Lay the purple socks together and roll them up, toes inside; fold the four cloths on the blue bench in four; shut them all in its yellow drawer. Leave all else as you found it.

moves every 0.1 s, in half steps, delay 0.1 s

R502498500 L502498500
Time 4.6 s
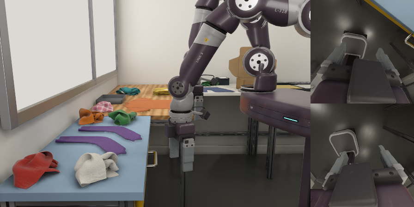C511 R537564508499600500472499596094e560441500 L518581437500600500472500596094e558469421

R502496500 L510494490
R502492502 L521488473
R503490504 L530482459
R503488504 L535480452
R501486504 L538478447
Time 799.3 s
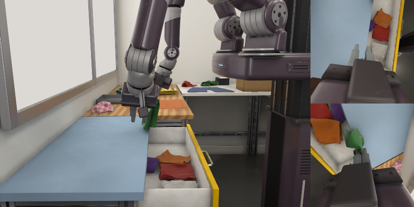C511 R495552533464593499407464511006e531430537 L487549445493578562599511498022e516440420

hold
R502498500
hold
hold
hold
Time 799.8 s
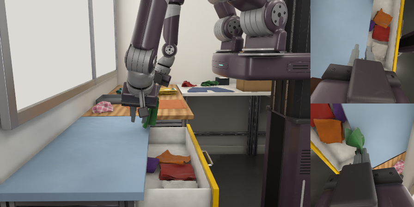C511 R495552533465594499407466512006e531430537 L487549444493578562599511498022e516440420

hold
hold
hold
hold
hold
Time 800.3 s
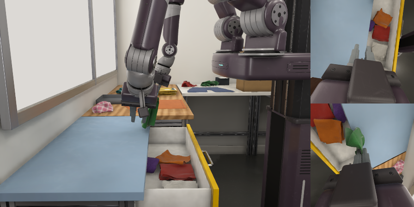C511 R495552533465594499407466512006e531430537 L487549445493578562599511498022e516440420

hold
hold
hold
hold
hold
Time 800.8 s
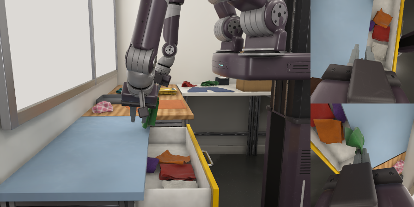C511 R495552533465594499407466512006e531430537 L487549445493578562599511498022e516440420

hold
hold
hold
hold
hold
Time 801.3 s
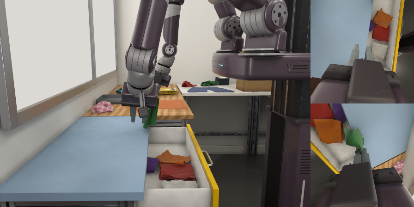C511 R495552533465594499407466512006e531430537 L487549444493578562599511498022e516440420

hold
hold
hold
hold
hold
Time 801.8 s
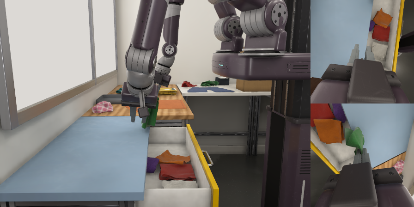C511 R495552533465594499407466512006e531430537 L487549445493578562599511498022e516440420

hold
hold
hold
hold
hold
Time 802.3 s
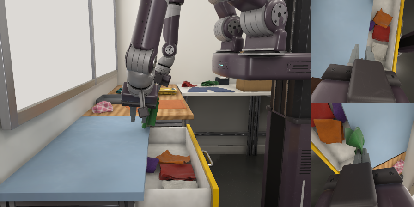C511 R495552533465594499407466512006e531430537 L487549445493578562599511498022e516440420

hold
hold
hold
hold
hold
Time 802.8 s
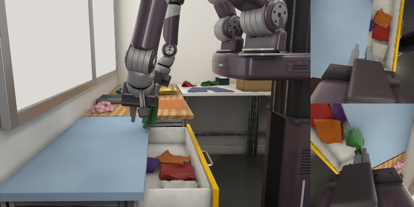C511 R495552533465594499407466512006e531430537 L487549444493578562599511498022e516440420

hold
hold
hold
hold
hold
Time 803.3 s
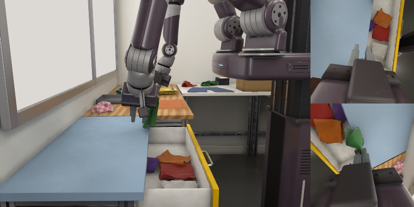C511 R495552533465594499407466512006e531430537 L487549444493578562599511498022e516440420

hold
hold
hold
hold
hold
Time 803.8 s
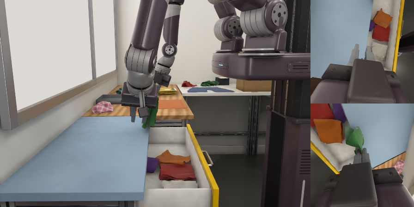C511 R495552533465594499407465512006e531430537 L487549444493578562599511498022e516440420

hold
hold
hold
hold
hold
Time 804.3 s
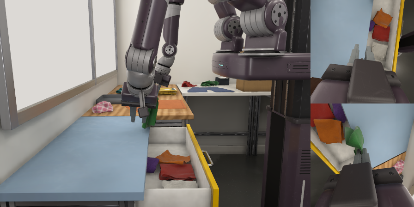C511 R495552533465594499407466512006e531430537 L487549444493578562599511498022e516440420

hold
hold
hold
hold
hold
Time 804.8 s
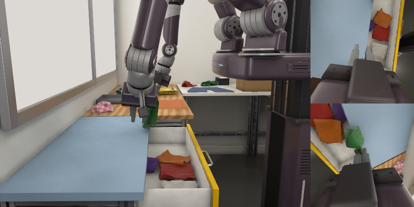C511 R495552533465594499407466512006e531430537 L487549445493578562599511498022e516440420

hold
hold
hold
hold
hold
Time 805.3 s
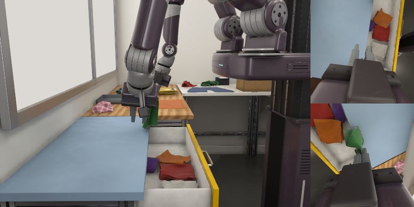C511 R495552533465594499407466512006e531430537 L487549445493578562599511498022e516440420

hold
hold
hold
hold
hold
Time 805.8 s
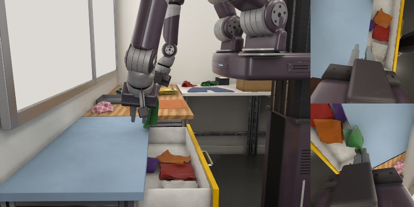C511 R495552533465594499407466512006e531430537 L487549445493578562599511498022e516440420

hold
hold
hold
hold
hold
